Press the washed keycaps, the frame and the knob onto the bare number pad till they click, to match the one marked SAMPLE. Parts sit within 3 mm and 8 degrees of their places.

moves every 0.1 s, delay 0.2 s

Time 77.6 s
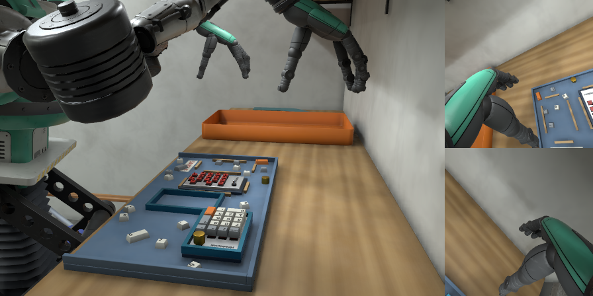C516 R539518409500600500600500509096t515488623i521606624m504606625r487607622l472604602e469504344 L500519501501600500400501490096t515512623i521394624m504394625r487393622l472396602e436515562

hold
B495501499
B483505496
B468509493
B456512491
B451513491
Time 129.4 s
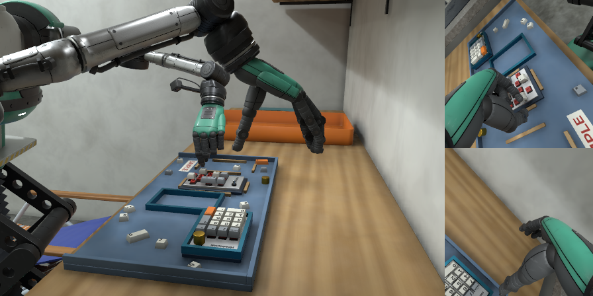C516 R520539395500600500600500506096t515488623i521606624m504606625r487607622l472604602e431511341 L487570480502599512517488598002t516466622i516441623m507457571r490460563l479461558e431507551

L457506518494501502500
L464509514495500502500m500500502r500500502l500500501
L477510509497500501500
L488508505
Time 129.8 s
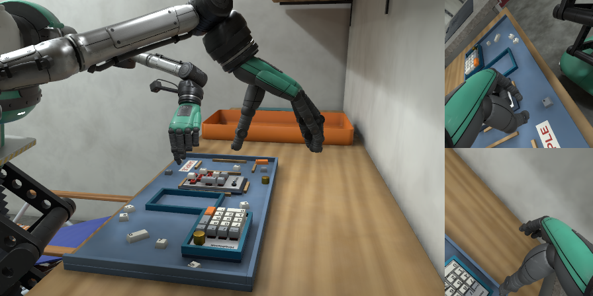C516 R520539395500600500600500506096t515488623i521606624m504606625r487607622l472604602e431511341 L471571486502600504518496598012t515472624i515434625m506457573r490460565l479461559e417508563

L496504502
hold
hold
hold
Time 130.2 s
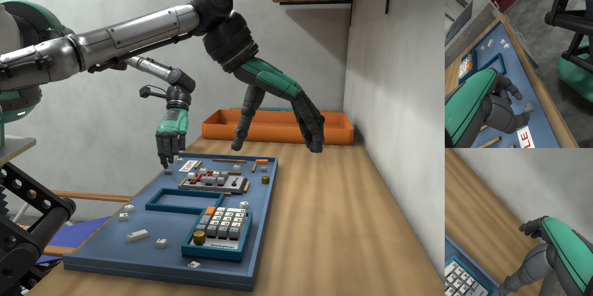C516 R520539394500600500600500506096t515488623i521606624m504606625r487607622l472604602e431511341 L464574488501600501518499598013t515474624i515433625m506457575r490460566l479461560e412509567

L500504500
L500509500499500501500
L500511500
L500509500t500498500i500502500
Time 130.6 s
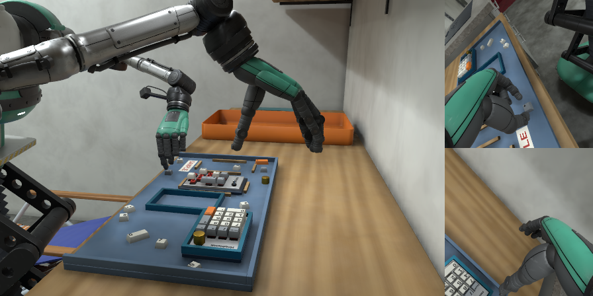C516 R520539395500600500600500506096t515488623i521606624m504606625r487607622l472604602e431511341 L464575488501600501518499598013t515474624i515433625m506457575r490460566l479461560e412509567

L499506500t500495500i500504500
L499504500
L500502500t500496500i500504500
Lt500497500i500504500
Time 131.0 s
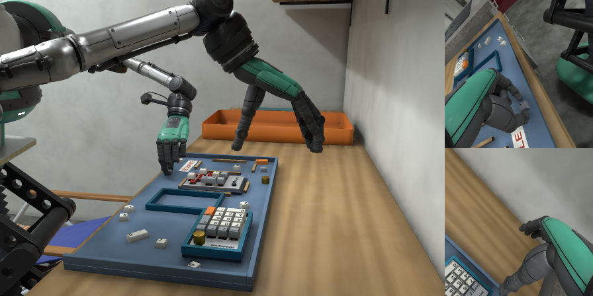C516 R520539395500600500600500506096t515488623i521606624m504606625r487607622l472604602e431511341 L464579488500600500518500598009t515471624i515436625m506457575r490460566l479461560e412510566

Lt500497500i500504500
Lt500497500i500504500
Lt500501500i500501500
Lt501495498i501506498m500500499r500499499l500500499
L500499500t501489497i502511496m500500497r500500497l500500497
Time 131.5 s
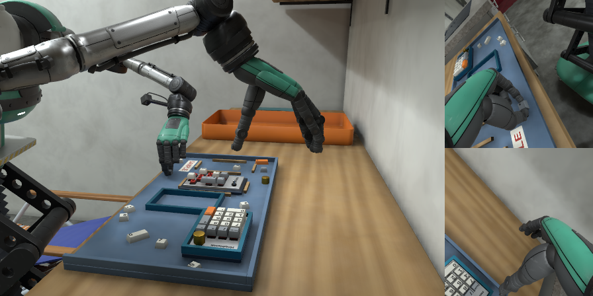C516 R520539395500600500600500506096t515488623i521606624m504606625r487607622l472604602e431511341 L464579488500600500518500598004t515467624i515440626m506457575r490460566l479461560e412511566

L501494499500499500500t501486495i502513495l501500497
L504489497500495499500m500500497r500500497
L510485493500487499500t501486496m500500497r500500497l501499497e500492501
L517483487500479500500m500500497r500500497e504490499
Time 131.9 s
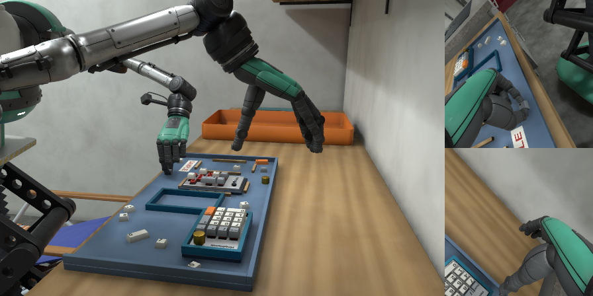C516 R520539395500600500600500506096t515488623i521606624m504606625r487607622l472604602e431511341 L464578488500600500517500598002t515466624i516442625m506457572r490460564l479461557e412510566

L525483481500469500500t502487496m500500497r500500497
L530486476500462500500m500500497r500500497l500500498
L532489475500459500500
L531493475500460500500m500500497r500499498l500499498
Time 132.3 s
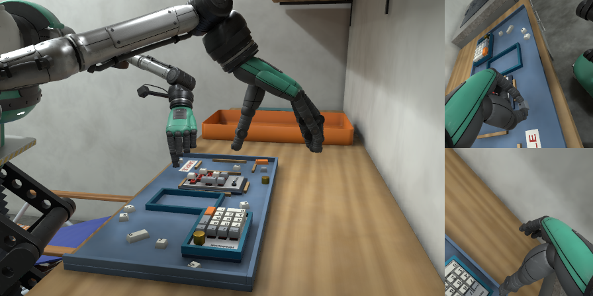C516 R520539395500600500600500506096t515488623i521606624m504606625r487607622l472604602e431511341 L471572483501600501487499599002t515466624i516442625m506456569r490460560l479460554e414507566

L531495475500459499500e523505480
L533496474500457499500m500500497r500499498l500499499
L533498475500458499500
L531500476500461498500
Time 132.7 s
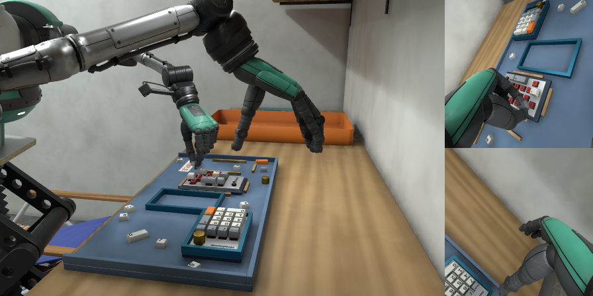C516 R520539395500600500600500506096t515488623i521606624m504606625r487607622l472604602e431511341 L485569473499600501434499575002t515466624i516441625m506456566r491459558l479459552e422506560

L524502481501469498500m500499499r499499499l500499499
L515504488501479499500
L508503494501489499500
L503502498500496499500r500498500
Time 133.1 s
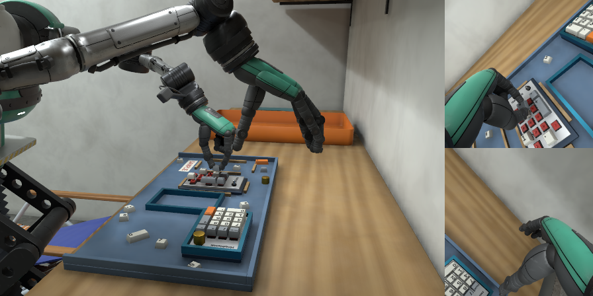C516 R520539394500600500600500506096t515488623i521606624m504606625r487607622l472604602e431511341 L498568464500600500404500529002t515466624i516441625m506456564r490459556l478459551e434510546

hold
hold
hold
L499502500501499500500
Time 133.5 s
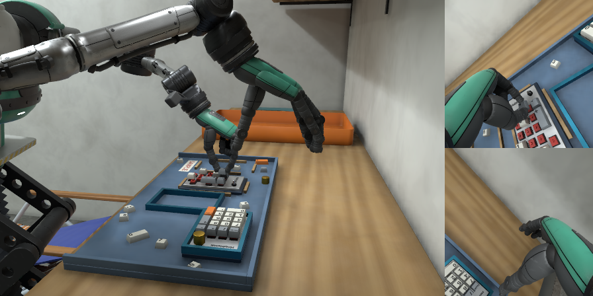C516 R520539395500600500600500506096t515488623i521606624m504606625r487607622l472604602e431511341 L500569462501600500402501519002t515466624i516441625m506455563r490457556l478458551e436512543

L499505500
L500508500500499500500
L500508500t501490497i502509497e501500499
L500505500t500497499i500503499
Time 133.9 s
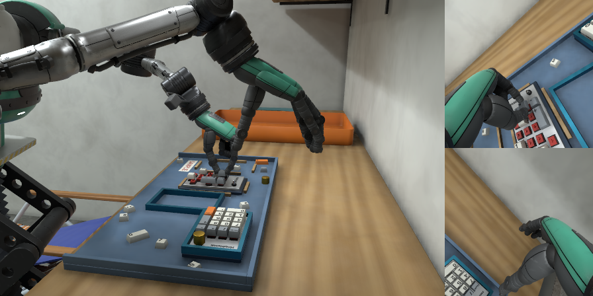C516 R520539394500600500600500506096t515488623i521606624m504606625r487607622l472604602e431511341 L500571462501600501402501518002t515466624i516441625m506455563r490457556l478458551e436512543

L500502500t500501500i500499500
Lt500501500
Lt500502500i500498500
Lt500502500
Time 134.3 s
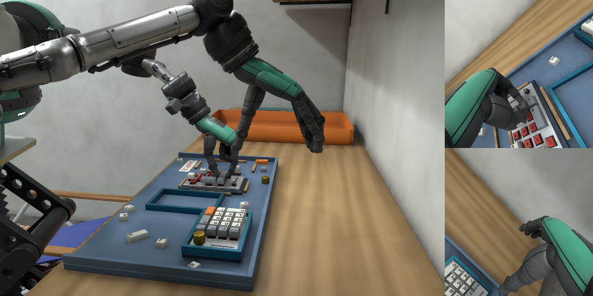C516 R520539394500600500600500506096t515488623i521606624m504606625r487607622l472604602e431511341 L500573462501600501402501517004t515467624i516440625m506455563r490457556l478458551e436512542

Lt500506500i499494500m500500502r500501501l500501501
Lt500508500m500499504r500500503
L499500500t500508500m500500505r500501504l501502505
L499499500i500498500m500501507r500501503l500501503
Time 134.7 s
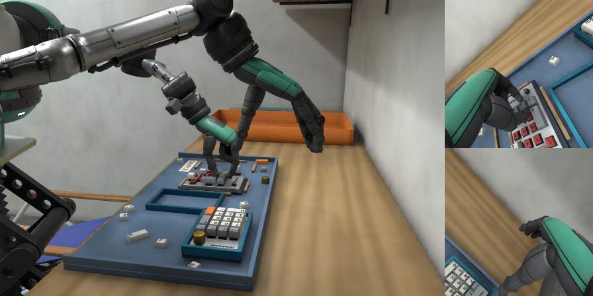C516 R520539394500600500600500506096t515488623i521606624m504606625r487607622l472604602e431511341 L500573462501600501402501517009t515470624i515436625m507455564r490457557l478459551e436512542

L501494500501500502500t500500501r500503504l501501506
L500488500501500505500m500500502r500502504
L495489502501500507500m500500502r500501505l501501504
L490493504501500507500t500499500r500500502l500500502
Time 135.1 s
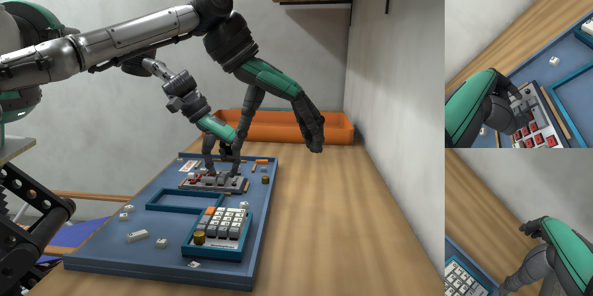C516 R520539395500600500600500506096t515488623i521606624m504606625r487607622l472604602e431511341 L500571462499600502402499518016t515476624i515432625m507456571r490459562l479460557e437512542

L489498504501500505500r500500502l500500501
L490502503501500504500m500500502
L494507502
L498510500
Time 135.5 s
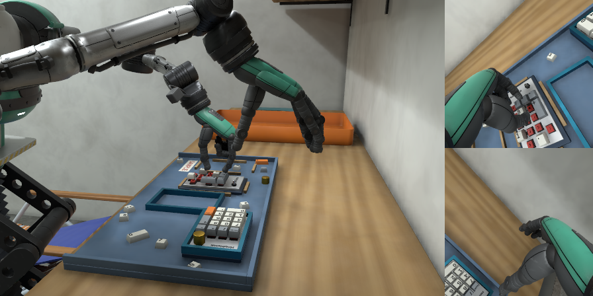C516 R520539395500600500600500506096t515488623i521606624m504606625r487607622l472604602e431511341 L496569463490600503402490517015t515474625i515432625m507456573r490460565l479461560e437510543

L500511500
L499512500
Li500497501
hold
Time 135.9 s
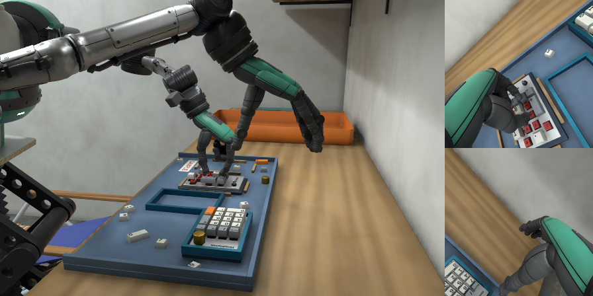C516 R520539395500600500600500506096t515488623i521606624m504606625r487607622l472604602e431511341 L496571464490599502402490517013t515474625i515435624m507456574r490460566l479461560e436511543

Li500495502
Li499494502
L497508500t500499500i500495502
L498501500i500497502
L499494502
L502493507500502501500i500498501
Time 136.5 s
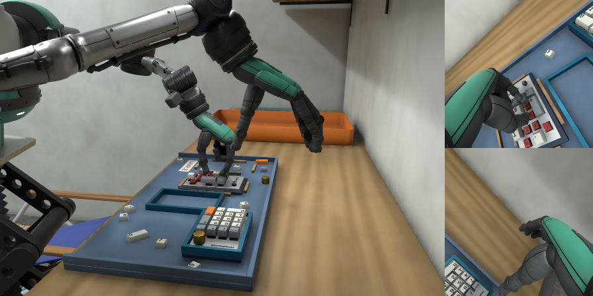C516 R520539395500600500600500506096t515488623i521606624m504606625r487607622l472604602e431511341 L496572464491600502402491517013t515474625i515435625m507456574r490460566l479461560e436511543

L507494516500503499500i499499500
L512497530499506497500e487494520
L517499541499508496500i500501499e482494526
L520502547499509495500e478495528
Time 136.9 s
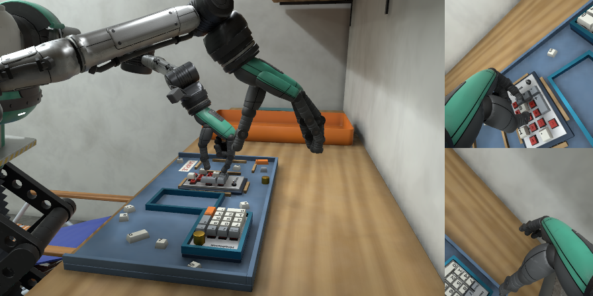C516 R520539394500600500600500506096t515488623i521606624m504606625r487607622l472604602e431511341 L497570467490599503402490520014t515473625i515432626m507456574r490460566l479461560e435510545

L520504548498509495500
L518505544498509496500
L515508537499507497500
L510508525499505497500
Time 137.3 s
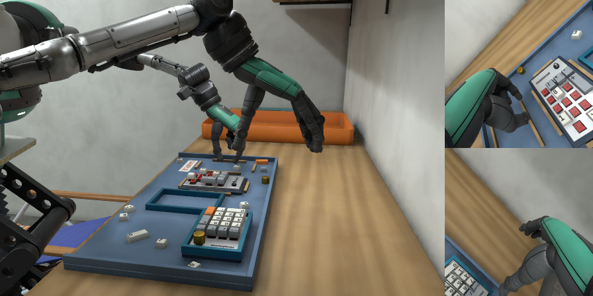C516 R520539395500600500600500506096t515488623i521606624m504606625r487607622l472604602e431511341 L504570486497600502405496532013t515473625i515433625m507456574r490460566l479461560e426508556

L506508514499503498500
hold
hold
hold
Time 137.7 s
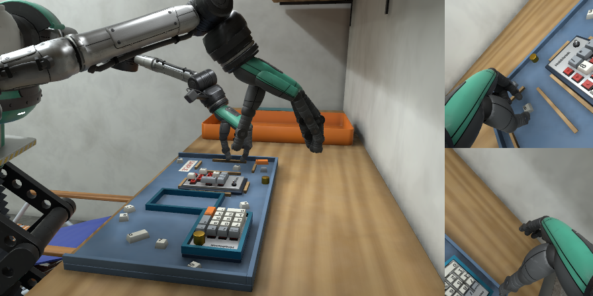C516 R520539395500600500600500506096t515488623i521606624m504606625r487607622l472604602e431511341 L509573497501600501408500540013t515473625i515433625m507456574r490460566l479461560e422510560

hold
hold
L500504500
L500509500
L499511500500499500500
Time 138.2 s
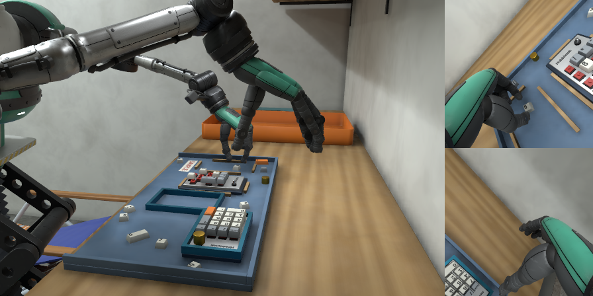C516 R520539395500600500600500506096t515488623i521606624m504606625r487607622l472604602e431511341 L509574497501600501408500540013t515473625i515433625m507456574r490460566l479461560e422510560

L499509500t500497500i500502500
L500506500t500494500i500504500
L500504500i500504500
Lt500495500i500504500
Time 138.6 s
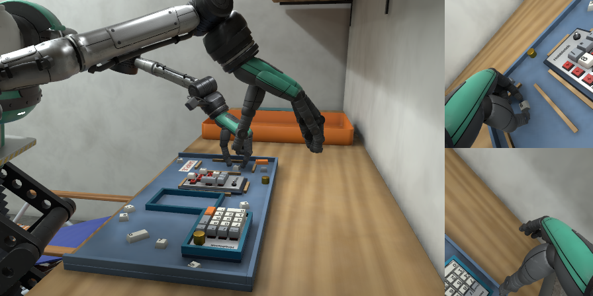C516 R520539395500600500600500506096t515488623i521606624m504606625r487607622l472604602e431511341 L509578497501600501408500539011t515472625i515434625m507456574r490460566l479461560e422511559

Lt499495500i500504500
Lt499495500i500504500
Lt500499500i500501500
Lt501494498i501506498m500500499r500500499l500500499
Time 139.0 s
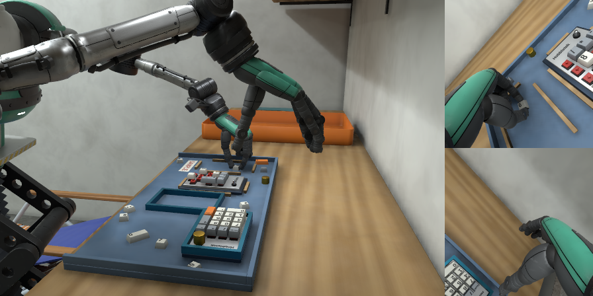C516 R520539395500600500600500506096t515488623i521606624m504606625r487607622l472604602e431511341 L509579497501600501408500539004t515466625i515439626m507456574r490460566l479461560e422512559

Lt502489496i502511496m500500497r500500497l500500497
Lt501485495i502514495
L499496498t501486495m500500497r500500497l501500497
L497491495500499500500t501486495m500500497r500500497l501499498
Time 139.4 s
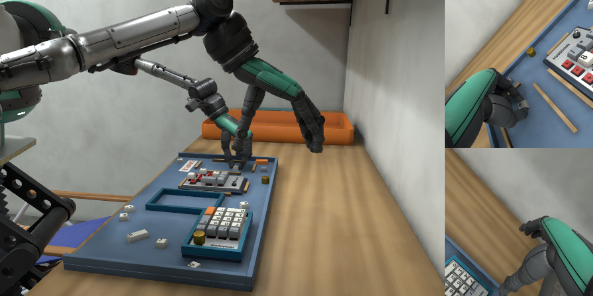C516 R520539395500600500600500506096t515488623i521606624m504606625r487607622l472604602e431511341 L509579497501600501408500539002t515465624i516440625m507456572r490460564l479461558e422512559

L493487487500498500500m500500497l501499498
L488485480500496500500m500500497r500500497l500500498
L483484470500495500500e506495495
L479484463500494500500m500500497r500499497l500500498e510495492
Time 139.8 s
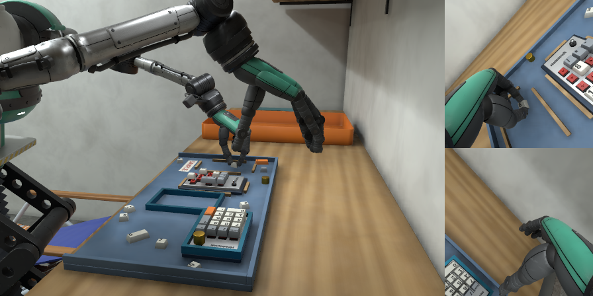C516 R520539395500600500600500506096t515488623i521606624m504606625r487607622l472604602e431511341 L507575494501600501407501537001t515464624i516440625m507456569r490460561l479460555e422511559

L476485458500493500500
L475487457500492501500i502514495m500500497l500499498
L477491459500492501500m500500497r499499498
L479498465500493500500
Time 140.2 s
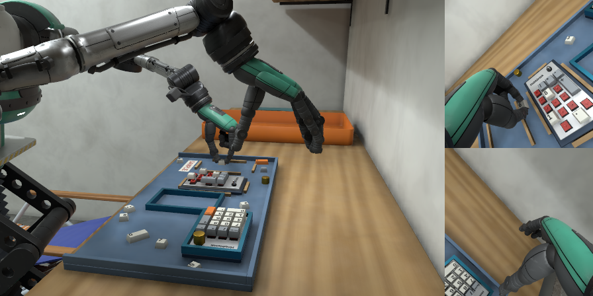C516 R520539395500600500600500506096t515488623i521606624m504606625r487607622l472604602e431511341 L498568478501600500404501528001t515464624i516440625m507456566r490459558l479460553e426510556

L486504476500496500500
L492507486500498500500m500499499r500498499l500499499
L497505495
hold
